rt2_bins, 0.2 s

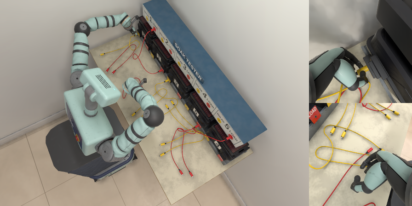R 424 35 101, 38 50 -78, -9 -82 -57, 12, tips 14 22 90, 14 57 91, 5 36 62. L 620 505 53, 38 -52 -76, 3 -82 57, 2, tips 13 -27 91, 15 -45 93, 6 -37 53. Base. Camera 207 -456 1265, 20 32 -93, 87 -49 2

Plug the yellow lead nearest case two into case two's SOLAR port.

0 128 128 128 128 128 128 215 128 128 128 128 128 128 128 128 128 128 128 127 128 128 128 255 128 128 128 128 128 128 128 128 128 128 128 128
